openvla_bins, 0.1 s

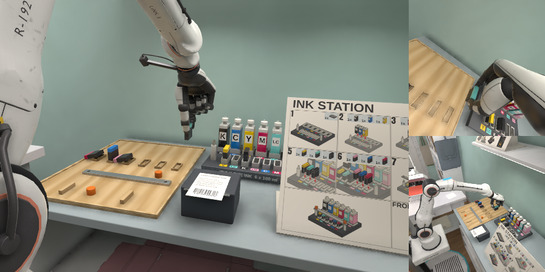R -49 -35 870, -1 96 28, 23 -27 93, 22, tips 21 36 176, 22 96 178, 9 61 93, -14 58 83, -30 58 75. Base. Camera 347, 2 -96 -28

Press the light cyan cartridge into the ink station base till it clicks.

145 125 121 129 131 129 13 128 128 128 128 128 128 128 128 128 128 128 128 128 128 128 128 128 128
